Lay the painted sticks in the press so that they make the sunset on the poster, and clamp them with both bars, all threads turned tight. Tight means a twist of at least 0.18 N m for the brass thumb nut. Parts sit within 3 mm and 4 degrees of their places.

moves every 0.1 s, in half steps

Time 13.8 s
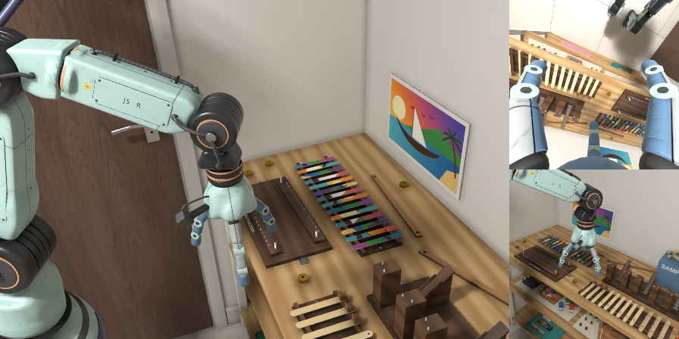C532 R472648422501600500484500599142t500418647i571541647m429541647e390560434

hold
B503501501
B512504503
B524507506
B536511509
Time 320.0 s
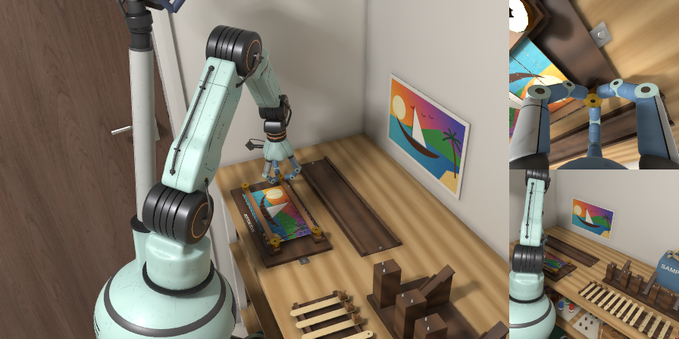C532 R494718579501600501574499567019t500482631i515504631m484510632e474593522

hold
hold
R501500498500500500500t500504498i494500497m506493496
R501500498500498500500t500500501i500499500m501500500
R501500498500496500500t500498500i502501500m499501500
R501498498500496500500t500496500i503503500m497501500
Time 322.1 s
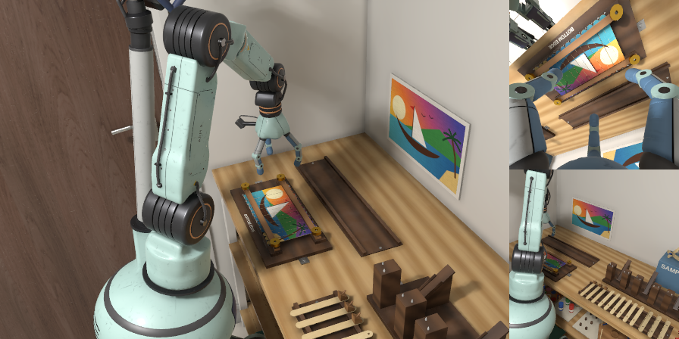C532 R492684551501600500572499570103t500440647i551530647m448530647e461572486

hold
hold
hold
hold
hold
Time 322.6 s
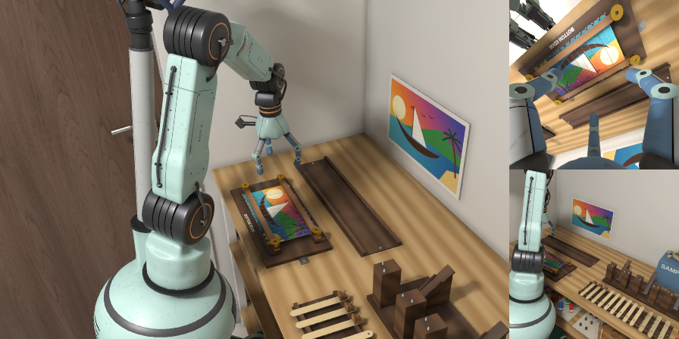C532 R492684551501600500572499570103t500440647i551530647m448530647e461572486

hold
hold
hold
hold
hold
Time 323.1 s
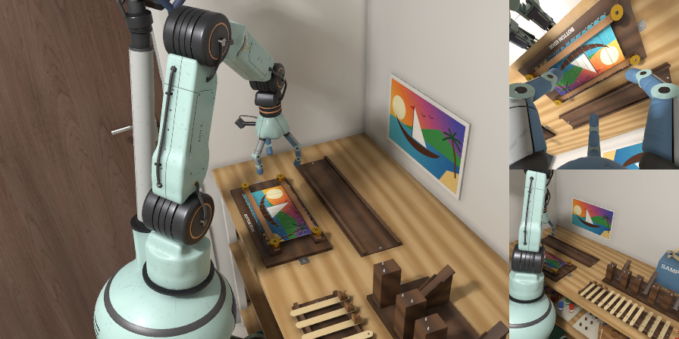C532 R492684551501600500572499570103t500440647i551530647m448530647e461572486

done
